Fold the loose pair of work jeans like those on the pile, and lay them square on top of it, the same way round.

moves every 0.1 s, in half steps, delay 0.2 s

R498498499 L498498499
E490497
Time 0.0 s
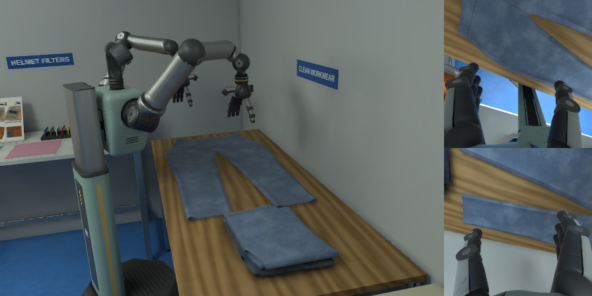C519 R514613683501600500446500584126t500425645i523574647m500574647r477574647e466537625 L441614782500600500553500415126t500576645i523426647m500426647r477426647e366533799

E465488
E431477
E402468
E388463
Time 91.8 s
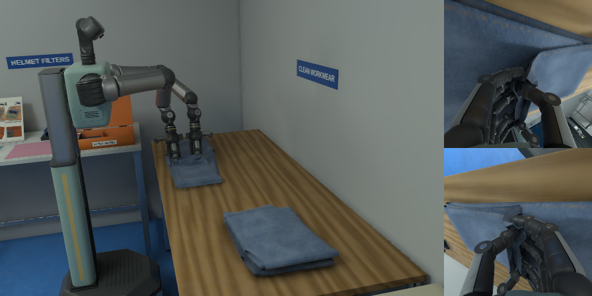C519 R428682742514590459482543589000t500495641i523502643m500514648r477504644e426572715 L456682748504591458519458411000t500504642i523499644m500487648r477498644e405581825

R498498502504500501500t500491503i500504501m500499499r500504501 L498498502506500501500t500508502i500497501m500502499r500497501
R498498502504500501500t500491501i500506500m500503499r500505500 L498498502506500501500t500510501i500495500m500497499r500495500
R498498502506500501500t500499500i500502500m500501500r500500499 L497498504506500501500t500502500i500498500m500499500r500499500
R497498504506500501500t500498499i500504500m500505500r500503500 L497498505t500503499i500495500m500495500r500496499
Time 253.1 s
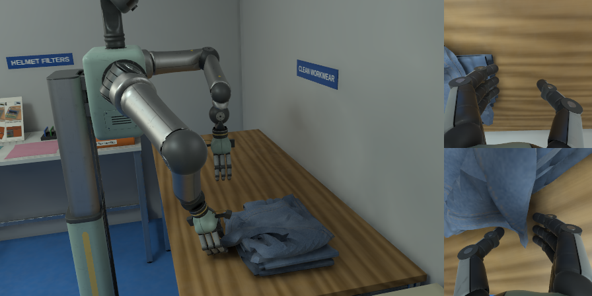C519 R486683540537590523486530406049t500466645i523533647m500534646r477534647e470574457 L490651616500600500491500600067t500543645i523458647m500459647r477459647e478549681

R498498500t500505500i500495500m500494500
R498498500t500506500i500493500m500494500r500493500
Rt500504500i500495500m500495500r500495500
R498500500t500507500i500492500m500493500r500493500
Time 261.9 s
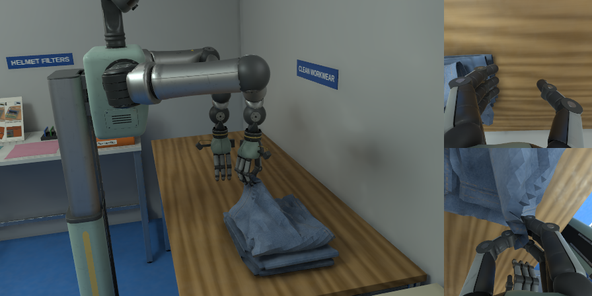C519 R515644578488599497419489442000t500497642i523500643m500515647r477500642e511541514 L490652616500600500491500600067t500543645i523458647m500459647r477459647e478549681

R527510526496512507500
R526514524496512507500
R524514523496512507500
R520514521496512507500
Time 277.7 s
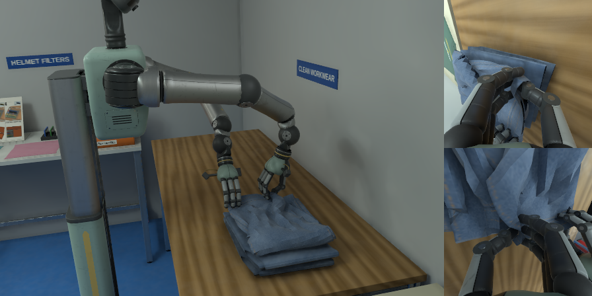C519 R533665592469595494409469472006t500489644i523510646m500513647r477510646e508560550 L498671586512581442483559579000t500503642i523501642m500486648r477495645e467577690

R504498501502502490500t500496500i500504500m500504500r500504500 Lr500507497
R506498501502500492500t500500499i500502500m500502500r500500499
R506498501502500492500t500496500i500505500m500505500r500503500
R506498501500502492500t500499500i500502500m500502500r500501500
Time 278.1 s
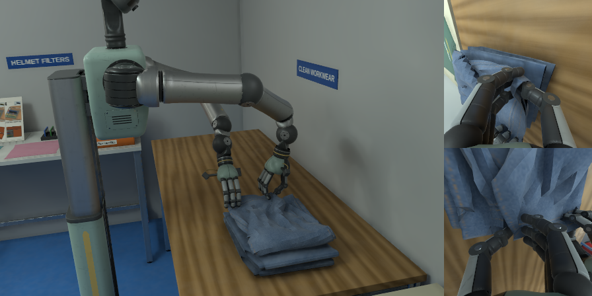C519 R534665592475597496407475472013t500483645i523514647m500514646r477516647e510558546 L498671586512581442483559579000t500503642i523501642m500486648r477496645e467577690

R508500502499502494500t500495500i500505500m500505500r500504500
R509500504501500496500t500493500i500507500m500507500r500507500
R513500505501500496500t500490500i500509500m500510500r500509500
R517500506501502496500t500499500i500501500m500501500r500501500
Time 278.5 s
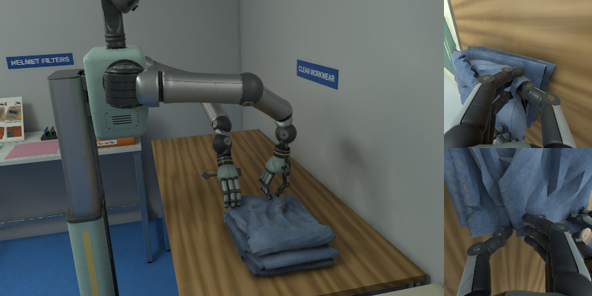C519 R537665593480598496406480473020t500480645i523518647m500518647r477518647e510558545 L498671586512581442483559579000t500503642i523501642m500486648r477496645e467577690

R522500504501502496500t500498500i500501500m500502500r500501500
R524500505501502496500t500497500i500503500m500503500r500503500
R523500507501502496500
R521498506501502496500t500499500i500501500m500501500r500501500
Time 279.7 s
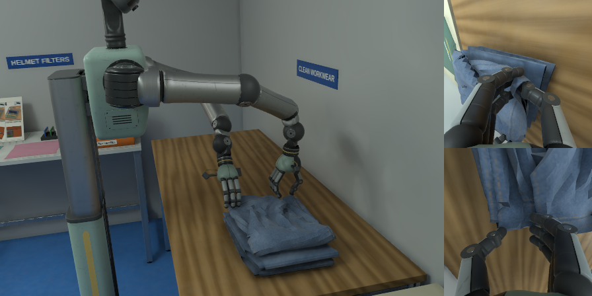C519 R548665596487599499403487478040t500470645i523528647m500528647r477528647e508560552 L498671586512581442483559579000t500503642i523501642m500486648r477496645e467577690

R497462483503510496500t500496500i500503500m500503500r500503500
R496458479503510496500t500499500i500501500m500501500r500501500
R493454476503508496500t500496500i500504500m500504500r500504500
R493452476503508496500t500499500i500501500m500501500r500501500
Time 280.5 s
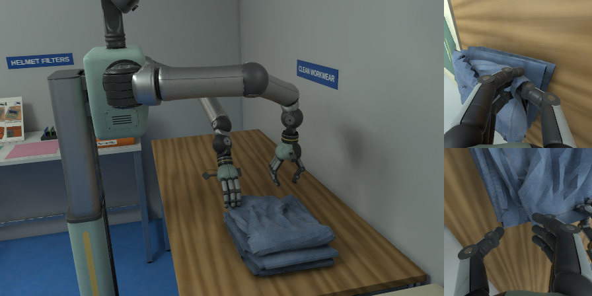C519 R548649588492600504401493490049t500466645i523533647m500533647r477533647e512549531 L498671585512581442483559579000t500503642i523501642m500486648r477496645e467577690

Ri500501500m500501500
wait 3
R496498497
hold
hold
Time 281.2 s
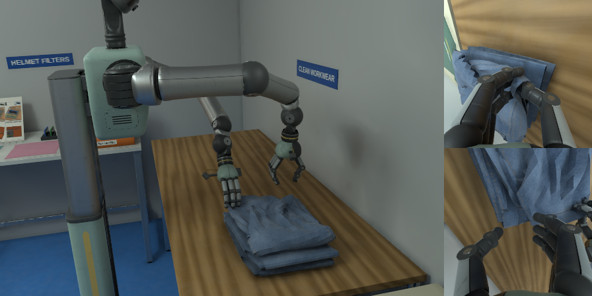C519 R547648588492600504401493491052t500464645i523534647m500534647r477534647e512548530 L498671585512581442483559579000t500503642i523501642m500486648r477496645e467577690

hold
R495494485502506500500t500499500i500501500m500501500r500501500
R490490467502512500500i500502500r500502500
R487486446504520501500t500498500m500502500
R483484433505524503500
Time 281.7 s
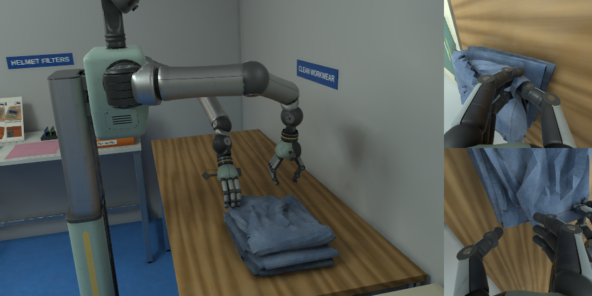C519 R547648587492600504401493492052t500464645i523534647m500534647r477534647e512548528 L498671586512581442483559579000t500503642i523501642m500486648r477496645e467577690

R484486429507526504500t500498500i500502500m500502500r500502500
R483486433507528504500
R483488435507528504500t500498500i500502500m500502500r500502500
R482488437505528503500
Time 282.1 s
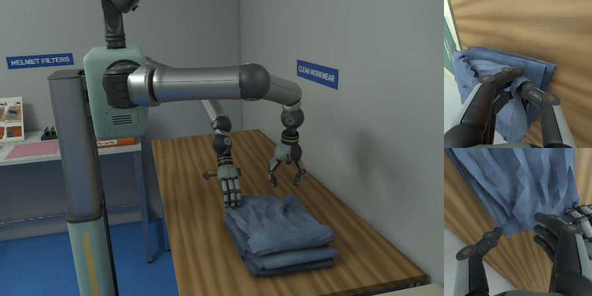C519 R545645574492599510401491509055t500463645i523536647m500536647r477536647e511547510 L498671585512581442483559579000t500503642i523501642m500486648r477496645e467577690

R482490439505528503500t500497500i500502500m500502500r500502500e473496431
R484492439507528504500t500498500e469498432
R484492441507528504500t500497500i500502500m500503500r500503500
R481494443505526503500t500498500m500502500r500502500
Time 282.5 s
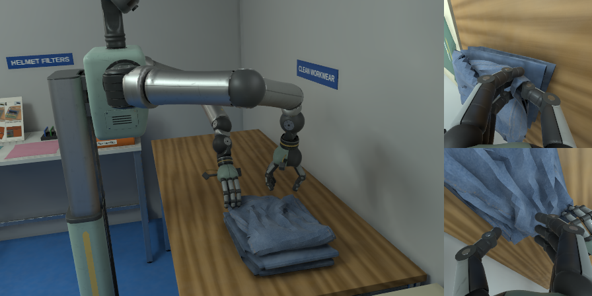C519 R541643560493598516405488530058t500461645i523537647m500537647r477537647e505547492 L498671585512581443483559579000t500503642i523501642m500486648r477496645e467577690

R482496447505526503500t500497500i500503500m500503500r500503500
R484496450507528504500t500498500i500502500m500501500r500501500
R485498452507524506500t500498500i500502500m500502500r500502500
R483500452507522507500
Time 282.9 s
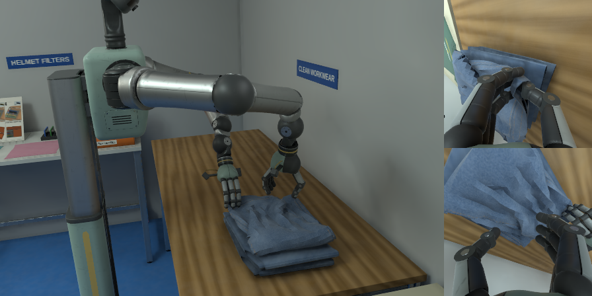C519 R538642547494597523414484548063t500459645i523539647m500540647r477540647e497548477 L498671585512581443483559579000t500503642i523501642m500486648r477496645e467577690

R483500454506520509500i500501500
R485500456506520511500t500499500i500501500m500501500r500501500
R485502456506520511500t500499500r500501500
R485504456506520509500t500498500i500501500m500501500
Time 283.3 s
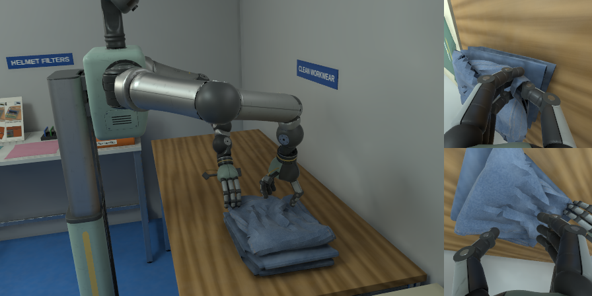C519 R536642536494595529424476561066t500458645i523541647m500541647r477541647e488550467 L498671585512581443483559579000t500503642i523501642m500486648r477496645e467577690

R485506456506520509500i500501500r500501500
R484508458506520509500m500501500r500501500
R484508460506520509500i500501500m500501500
R484508460506520509500i500501500r500501500
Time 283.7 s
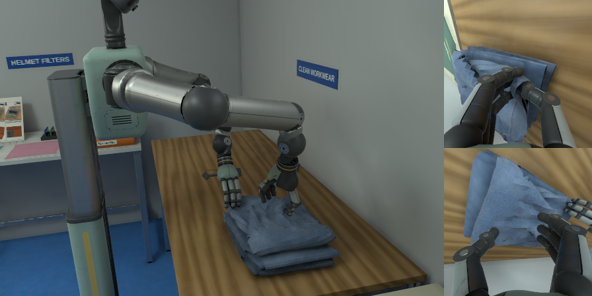C519 R533643526491593535437467570067t500456645i523541647m500542647r477542647e482551460 L498671585512581443483559579000t500503642i523501642m500486648r477496645e467577690

R484510460506520511500m500501500
R485512462506520511500t500499500i500501500m500501500r500501500
R485514464506520509500i500501500r500501500
R485514464506520509500i500502500m500501500
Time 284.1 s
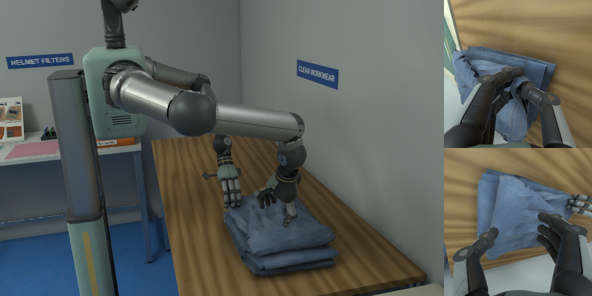C519 R530646517490591541451459577069t500456645i523542647m500542647r477542647e475553455 L498671585512581443483559579000t500503642i523501642m500486648r477496645e467577690

R483514466506520509500t500499500i500501500m500501500r500501500
R482516468506520509500i500501500r500501500
R486518470506520509500t500499500m500501500
R485520472506520509500r500501500
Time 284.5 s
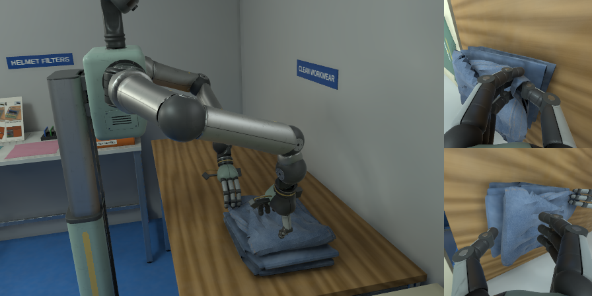C519 R527649509489588547467452581070t500455645i523543647m500543647r477543647e470554452 L498671585512581443483559579000t500503642i523501642m500486648r477496645e467577690

R488516479507516507500
R489510485503510507500
R493504494502506502500
R496500501500502500500
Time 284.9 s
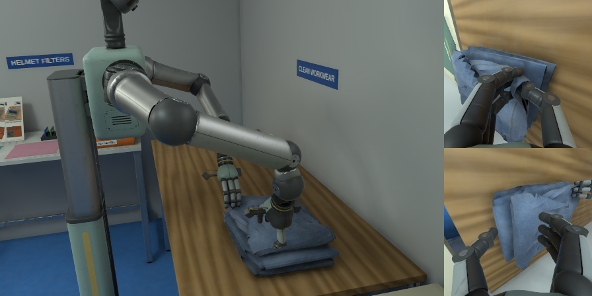C519 R525654502490584553483446582071t500455645i523543647m500543647r477544647e466555450 L498671585512581443483559579000t500503642i523501642m500486648r477496645e467577690

R498498502
hold
hold
R497502505502500500500
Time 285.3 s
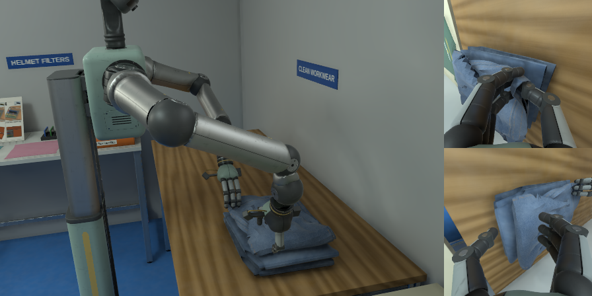C519 R524654502490584553485446583071t500455645i523543647m500544647r477544647e466556450 L498671585512581443483559579000t500503642i523501642m500486648r477496645e466577690

R496508509504500501500t500502500i500498500m500498500r500498500
R493514513504500501500t500503500i500499500r500499500
R493518513506500501500t500507500i500497500m500497500r500497500
R491522514506500501500t500503500
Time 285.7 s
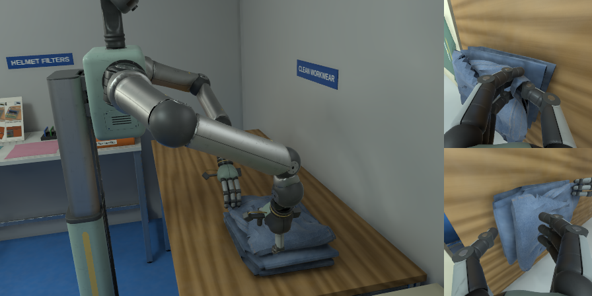C519 R524656503490583555485444582070t500455645i523543647m500543647r477543647e466556450 L498671585512581443483559579000t500503642i523501642m500486648r477496645e467577690

R493522515506500499500t500503500m500498500
R493522515506500499500t500508499i500495500m500495500r500495500e515508507
R493522515508500502500t500503500i500497500m500497500r500497500e516506511
R493520515508500502500t500501500i500499500m500499500r500499500
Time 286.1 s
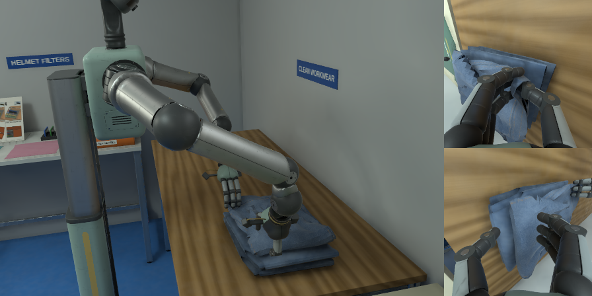C519 R523661506489580559485440579064t500459645i523541647m500541647r477541647e468558451 L498671585512581443483559579000t500503642i523501642m500486648r477496645e467577690

R493522515506500501500t500504500i500497500m500497500r500497500
R492518517t500500501i500499500m500499500r500499500
R495514515502502498500t500502500
R495512515t500499500i500498500m500499500r500498500
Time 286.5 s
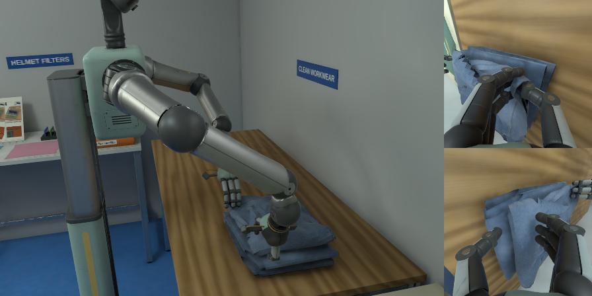C519 R522666509488577563486436576056t500464645i523537647m500537647r477538647e470561453 L498671585512581443483559579000t500503642i523501642m500486648r477496645e466577690

R495512515500500500500
R495512515
R495512515m500499500
R495514515t500497501
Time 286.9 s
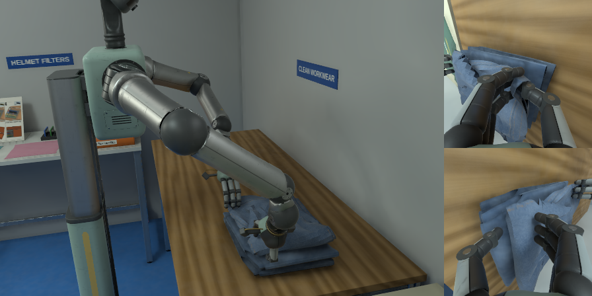C519 R521669512488577563486436575054t500465645i523536647m500537647r477536647e471562454 L498671585512581443483559579000t500503642i523501642m500486648r477496645e467577690

R495516515t500498501i500498500m500498500r500498500
R493514513m500497500r500498500
R494512511t500498502m500498500
R494510511i500496500m500496500r500496500
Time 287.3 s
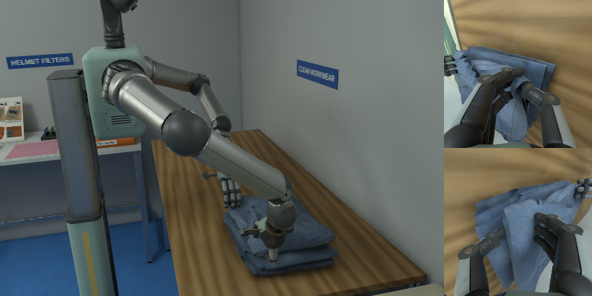C519 R521671514489577563486436576047t500470643i523535647m500536647r477535647e472563455 L498671585512581443483559579000t500503642i523501642m500486648r477496645e467577690

Rt500500502i500498500m500498500r500498500
R494506509t500505500i500494499m500494499r500494499
Rt500511497i500491498m500491498r500491498
R494504509t500514496i500489498m500489498r500489498
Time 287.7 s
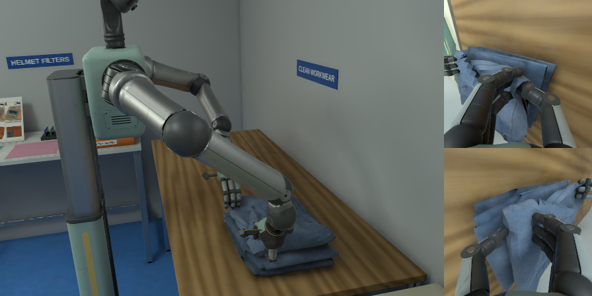C519 R521672515489577563486436576039t500476643i523532647m500533647r477532647e472563455 L498671585512581443483559579000t500503642i523501642m500486648r477496645e467577690

R494502507t500515495i500489498m500489498r500489498
Rt500511497i500492499m500492499r500491499
R495498503t500508498i500493499m500493499r500492499
Rt500505499
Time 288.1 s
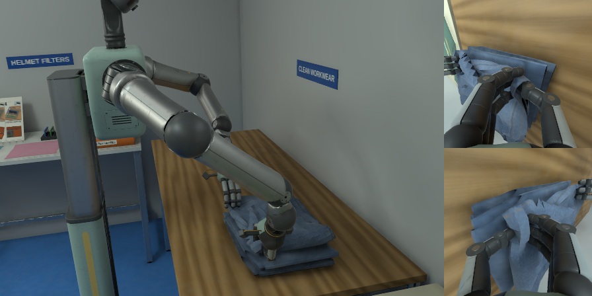C519 R521673516488577563486436575015t500489639i523521645m500522645r477522645e473564455 L498671585512581443483559579000t500503642i523501642m500486648r477496645e466577690

R497500504t500506499i500494499m500493499r500493499
R497500505
Rt500508498i500494499m500492499r500493499
R497500505t500510497i500493499m500490498r500492498
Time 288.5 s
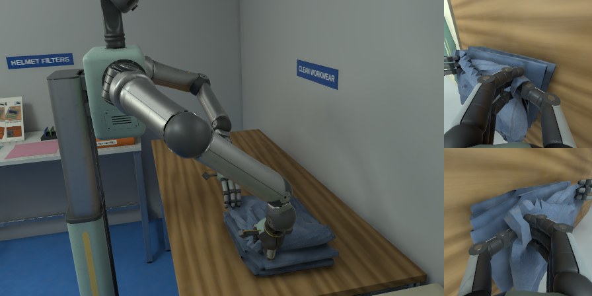C519 R521673516488577563486436575012t500491640i523518645m500520645r477519645e473564455 L498671585512581443483559579000t500503642i523501642m500486648r477496645e467577690

Rt500510496i500493498r500491498
R497500505t500511496i500492498m500489497
Rm500488497r500491498
R497500505m500488496
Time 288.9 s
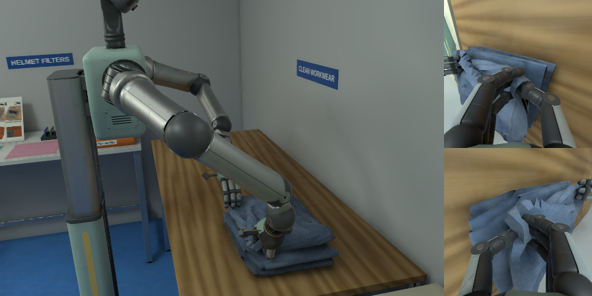C519 R520673517488576563486436575009t500494640i523516645m500520646r477516645e473564455 L498671585512581443483559579000t500503642i523501642m500486648r477496645e467577690

R497500505t500510496i500492497m500487496r500491497
R497500505r500491497
Rm500486496
hold
hold
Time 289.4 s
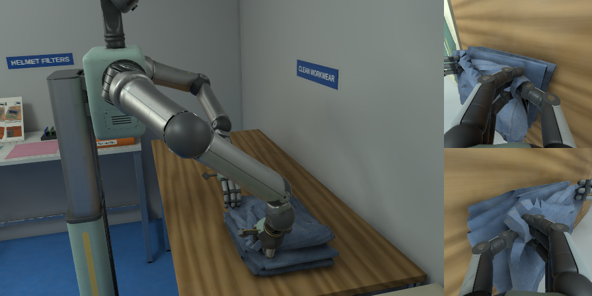C519 R520673517488576563486436575008t500495640i523514645m500520647r477515646e473564455 L498671585512581443483559579000t500503642i523501642m500486648r477496645e467577690

Ri500491497r500491497
hold
hold
Rt500511495
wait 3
R498500500
R497500495
R498500489
R497498485
R497496483
R497496483
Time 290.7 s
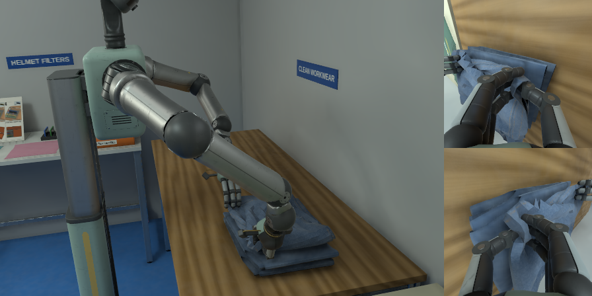C519 R520673516488576563486436575008t500495640i523514645m500520647r477515646e473564455 L498671585512581443483559579000t500503642i523501642m500486648r477496645e466577690

R497496483
R497496483m500486495r500490496
R497496485
R497496485 Lr500508496
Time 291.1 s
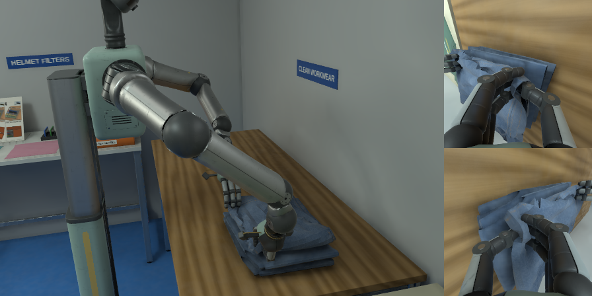C519 R520672513488576563486435575008t500494640i523514645m500520647r477516646e472564455 L498671585512581442483559579000t500503642i523501642m500486648r477495645e467577690

R499496485
R499496487
R497498487
R497498487
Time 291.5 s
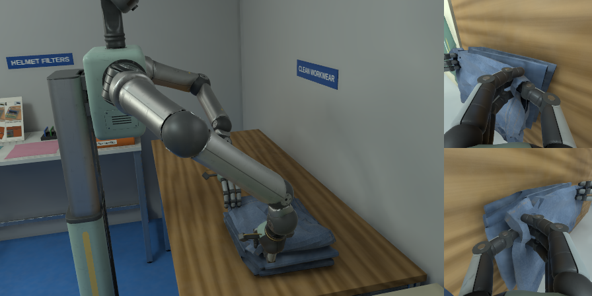C519 R521672510488576564486435575008t500494640i523514645m500520647r477516646e471563454 L498671585512581442483559579000t500503642i523501642m500486648r477494646e467577690

R497496487
R499496487
R498498489 Lt500485492
R498498491
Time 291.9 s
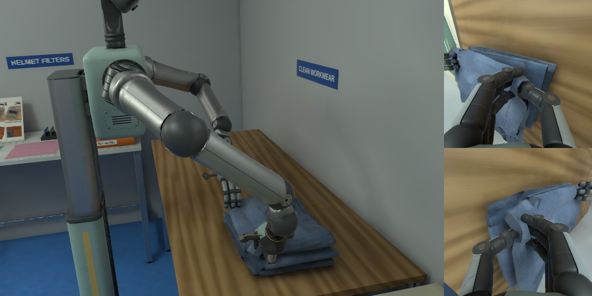C519 R520672509488576564486435575008t500494641i523514645m500520647r477516646e471563454 L498671585512581442483559579000t500503642i523501642m500486648r477494646e467577690

Li500501499
R498496491t500512494 Li500502499m500519493
Lt500485491
hold
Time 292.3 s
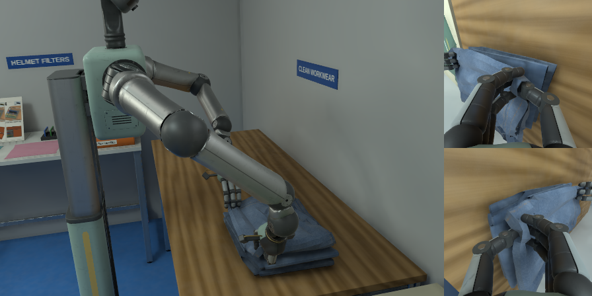C519 R520672508488576563486435575008t500494641i523514645m500520647r477516646e471563454 L498671585512581442483559579000t500503642i523501642m500485648r477497644e467577690

Rr500489496 Li500501500r500505498
Ri500491497m500485495
hold
Li500501500
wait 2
L497502505504500501500
L497502505506500501500
L497504505508500502500
R497498493498502500500 L495506505510500502500
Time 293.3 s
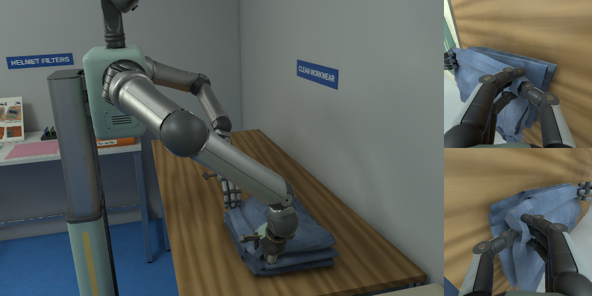C519 R520672508488576563486435575008t500494641i523514646m500520647r477516646e471563454 L498671585512582443483558580000t500502642i523503642m500485648r477499644e467577689

L495504505510500502500
R497498493 L494504507512500502500e518486481
Rr500488496 L494502507512500502500t500490494i500498501m500517494r500501499
L496502507514500503500t500500499i500493503m500511496r500497501
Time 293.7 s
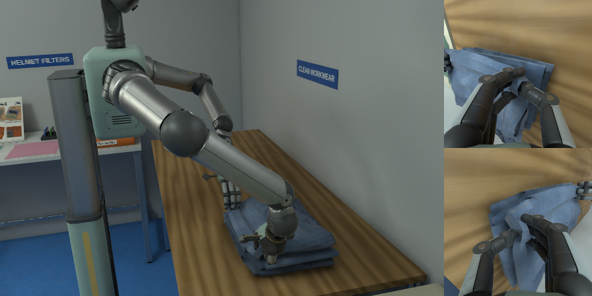C519 R520672508488577563486436575008t500494641i523514646m500520647r477517646e471563454 L498672585510584447483554583000t500502642i523503642m500485648r477499644e469576687

L496502507516500503500t500510502i500486504m500504498r500490502
L496500509516500503500t500508502i500489504m500507498r500493502
L496498509514500503500t500511502i500490502m500505497r500491502
L496498507514502501500i500496501m500508497r500494502
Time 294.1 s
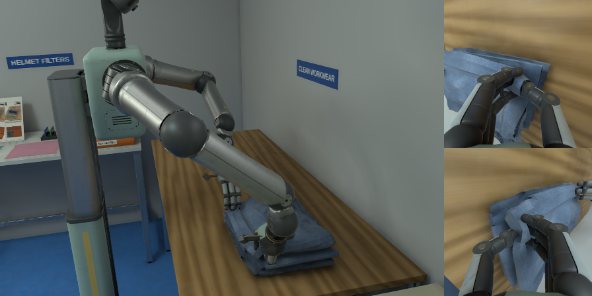C519 R520672508488577563486436575008t500494641i523514646m500520647r477516647e471563454 L497673585509589455482546587004t500505643i523498644m500484648r477495645e473574682

L497500505516502501500t500510501i500494500m500503497r500493501
L497500505516500503500t500503500i500498500m500502498r500498500
L497498505514500503500t500505500i500495500m500497499r500496500
L497498505514500503500t500501500i500497501m500498500r500499500
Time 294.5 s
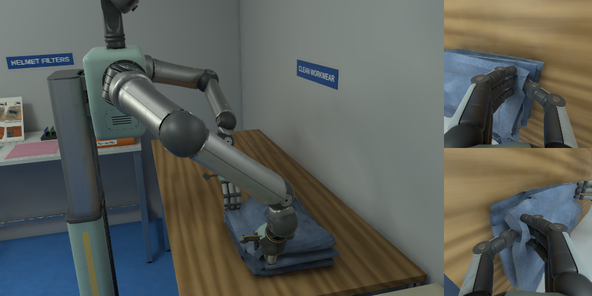C519 R520672507488577563486436575008t500494641i523513645m500520647r477516646e471563454 L497673587507593465482536592009t500515645i523488646m500488646r477487647e477571677

L496498507514500503500t500504500i500494500m500494500r500496500
L496498507514502503500t500501500i500497500m500496500r500499500
L496498507514502501500t500504500i500495500m500493500r500495500
L496498507514500501500t500506500i500493500m500491500r500492499
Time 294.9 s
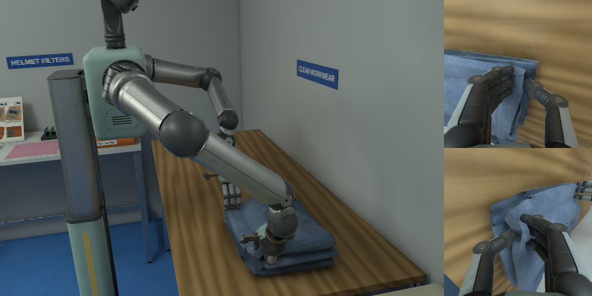C519 R520672507488577563486436575008t500494641i523513645m500520647r477516646e471563454 L497673588504597476482525595019t500519645i523483647m500483646r477482647e480568670

L496500509510500502500t500508500i500492500m500489500r500489499
Rt500513494 L496500511t500501500i500499500m500497500r500498500
L493500515502500500500t500502500i500498500m500496500r500499500
L492498519t500503500i500497500m500496500r500499500
